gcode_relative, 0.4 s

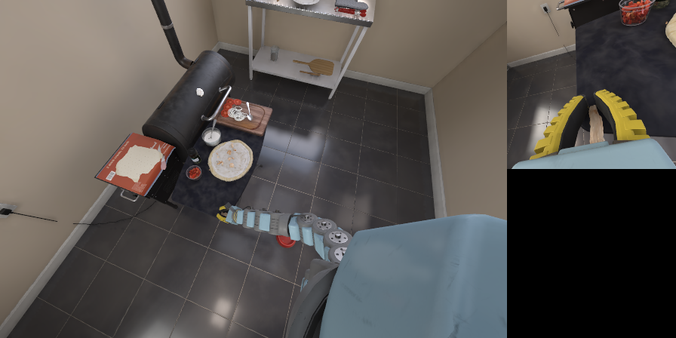R 468 -166 753, 80 2 -60, 2 -100 -1, 14. Base. Camera 239 -57 1696, 13 -40 -91, -95 -31 0

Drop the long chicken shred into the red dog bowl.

G91 G1 X-4.3 Y-14.4 Z0.2 A0.0 B0.1 C-7.6 S12.4
